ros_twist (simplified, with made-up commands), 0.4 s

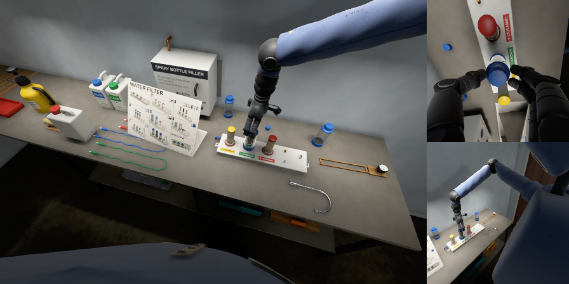R 725 -2 182, 0 0 -100, -97 26 0, 46, tips 0 -35 177, 15 34 178, -15 34 178. Base. Camera 130 17 825, 58 17 -80, 28 -96 0

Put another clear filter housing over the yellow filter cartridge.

twist: {linear: {x: 0.039, y: 0.027, z: 0.101}, angular: {x: 0.03, y: -0.08, z: -0.13}}
gripper: {position: 0.051}
thumb: {thumb_x: 0.000, thumb_y: -0.008, thumb_z: 0.000}
index: {index_x: 0.000, index_y: 0.006, index_z: 0.000}
middle: {middle_x: 0.000, middle_y: 0.007, middle_z: 0.000}
cmd_vel: {linear: {x: 0.000, y: 0.000}, angular: {z: 0.000}}
